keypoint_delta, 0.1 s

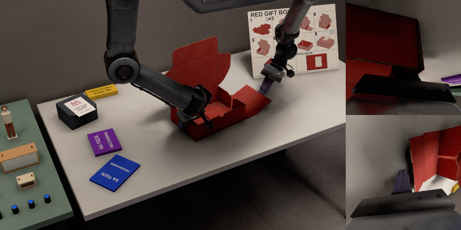R 367 1030 1569, -46 83 -32, -68 -56 -48, 0. L 29 1022 1339, -27 88 39, -82 0 -57, 13. Base. Camera 1045, -1 59 81, 100 1 0

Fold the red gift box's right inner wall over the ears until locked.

R498499497490492492491490494 L501508498503494512488494502 B500500500
